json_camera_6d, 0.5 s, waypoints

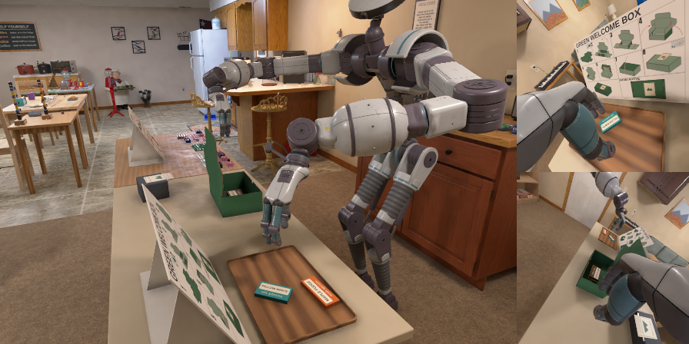R -151 -185 1517, 2 94 34, 22 33 -92, 34, tips 22 31 153, 29 86 154, 6 86 155. L 52 150 875, 1 94 33, 42 -30 86, 66, tips 22 -15 153, 30 -101 155, 6 -101 155. Base. Camera 586, -2 -94 -35
{"right": {"position": [-0.151, -0.185, 1.517], "rotation": [0.975, -0.091, 0.204, 0.223, 0.331, -0.917], "gripper": 0.034, "thumb": [0.022, 0.031, 0.153], "index": [0.029, 0.086, 0.154], "middle": [0.006, 0.086, 0.155]}, "left": {"position": [0.052, 0.150, 0.875], "rotation": [-0.910, -0.129, 0.395, 0.415, -0.302, 0.858], "gripper": 0.066, "thumb": [0.022, -0.015, 0.153], "index": [0.030, -0.101, 0.155], "middle": [0.006, -0.101, 0.155]}, "base": [0.000, 0.000, 0.000]}

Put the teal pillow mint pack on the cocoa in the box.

{"right": {"position": [-0.151, -0.185, 1.517], "rotation": [0.975, -0.093, 0.203, 0.223, 0.332, -0.917], "gripper": 0.034, "thumb": [0.022, 0.031, 0.154], "index": [0.029, 0.086, 0.154], "middle": [0.006, 0.086, 0.154]}, "left": {"position": [0.068, 0.239, 0.807], "rotation": [-0.936, -0.107, 0.336, 0.353, -0.302, 0.886], "gripper": 0.065, "thumb": [0.022, -0.015, 0.153], "index": [0.030, -0.101, 0.155], "middle": [0.006, -0.101, 0.155]}, "base": [0.000, 0.000, 0.000]}
